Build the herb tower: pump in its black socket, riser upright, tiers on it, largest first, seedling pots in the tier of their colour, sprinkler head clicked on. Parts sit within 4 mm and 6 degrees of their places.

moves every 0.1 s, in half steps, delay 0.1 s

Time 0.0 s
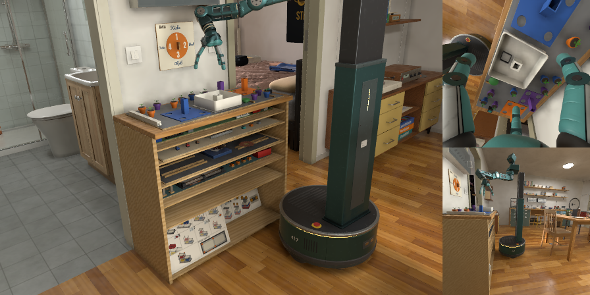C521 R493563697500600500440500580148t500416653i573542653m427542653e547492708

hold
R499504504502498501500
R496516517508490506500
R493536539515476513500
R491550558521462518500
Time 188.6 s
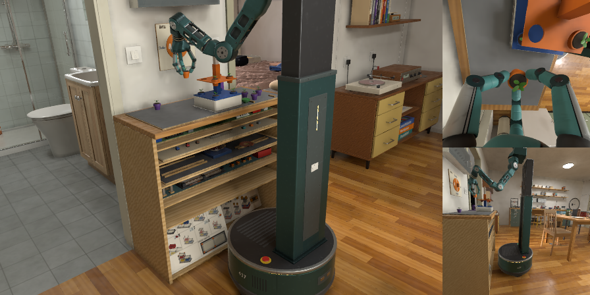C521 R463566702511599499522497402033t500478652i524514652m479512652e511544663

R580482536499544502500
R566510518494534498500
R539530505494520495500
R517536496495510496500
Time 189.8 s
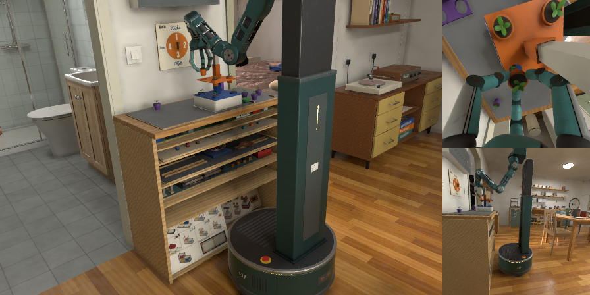C521 R479569708510599493491494401033t500478652i524514652m479512652e519548664

R500528500
R500526500
R500522500
R500516500
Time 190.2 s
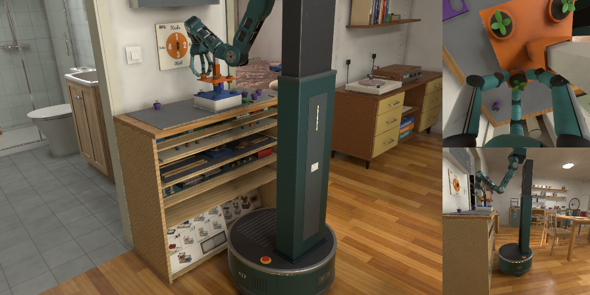C521 R479575708510599493491494401033t500478652i524514652m479512652e520549663

R500510500
hold
hold
hold
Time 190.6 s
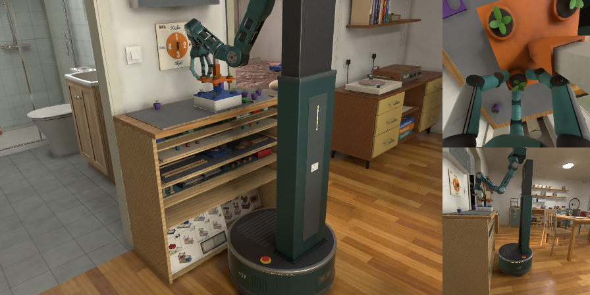C521 R479577708510599493491494401033t500478652i524514652m479512652e521549663

Rt500504498i495497498m506497498
Rt500501500i499500500m501500500
Rt500499500i501500500m499500500
Rt500498500i501501500m499501500
Rt500498500i502501500m498501500
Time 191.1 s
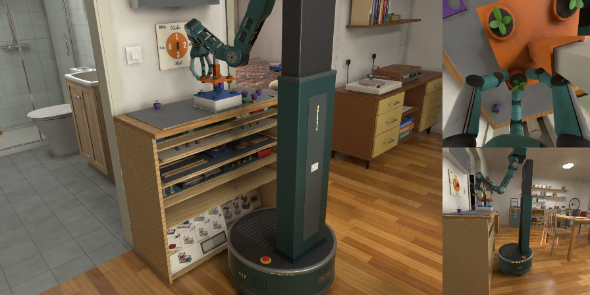C521 R479577708510599493491494401037t500476653i526515652m477513653e521549663

Rt500497500i502501500m498501500
Rt500493500i505503500m495503500
Ri503502500
Ri501500500
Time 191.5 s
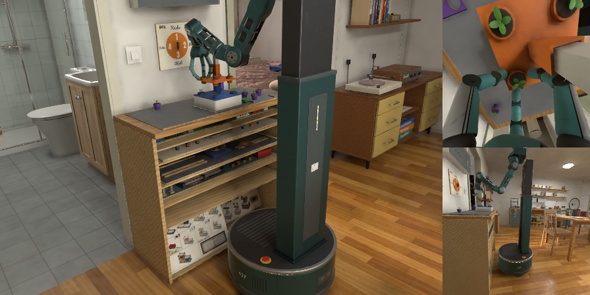C521 R479577708510599493491494401047t500470653i529517652m474515653e521549663

Rt500498500
Ri498499500
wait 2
R500486500t500496500i503502500m496502500
R500470500
